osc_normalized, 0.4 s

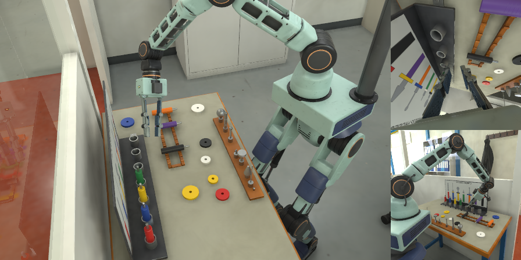R 526 -244 111, 38 54 -75, -91 9 -40, 31. Base. Camera 891 630 946, -39 -63 -67, -83 56 -4

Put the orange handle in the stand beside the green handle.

[-0.190, -0.190, -0.017, -0.335, -0.069, 0.288, 0.56, 0.000, 0.000, 0.000]
